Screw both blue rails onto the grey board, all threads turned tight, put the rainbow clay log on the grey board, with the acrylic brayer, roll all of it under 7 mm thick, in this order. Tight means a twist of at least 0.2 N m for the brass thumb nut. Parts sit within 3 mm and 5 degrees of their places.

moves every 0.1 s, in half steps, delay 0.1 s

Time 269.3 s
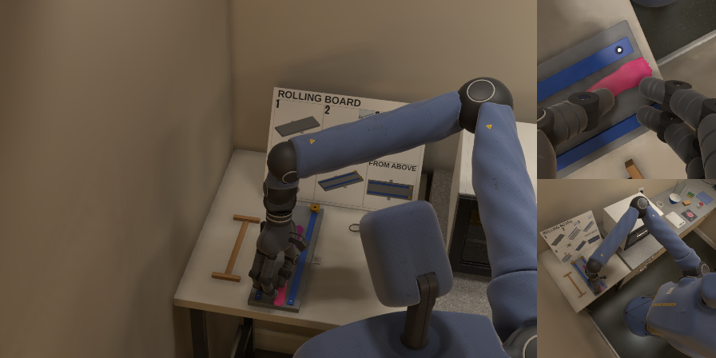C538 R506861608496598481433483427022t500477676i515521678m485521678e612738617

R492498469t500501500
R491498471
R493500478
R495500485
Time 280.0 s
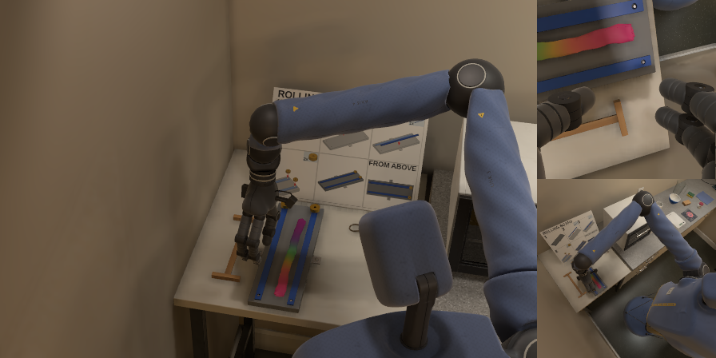C538 R497841620495598480455480413059t500458677i515540678m485540678e604723611

hold
hold
hold
hold
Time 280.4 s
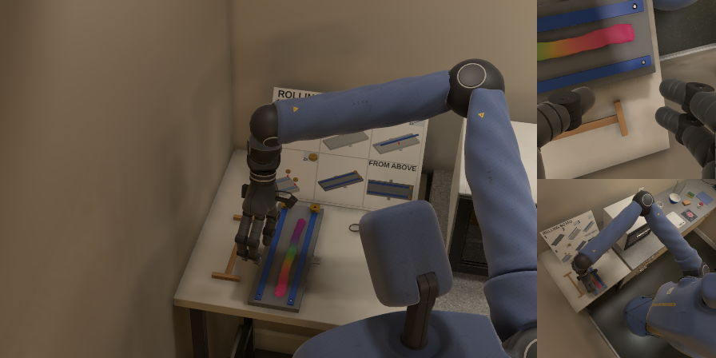C538 R497841620495598480455480413059t500458677i515540678m485540678e604723611

hold
hold
hold
hold
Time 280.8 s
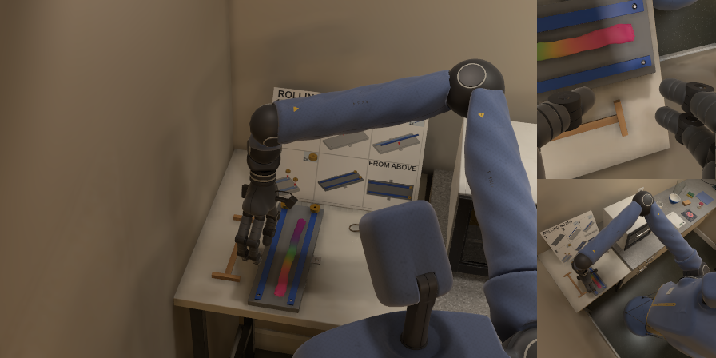C538 R497841620495598480455480413059t500458677i515540678m485540678e604723611

done
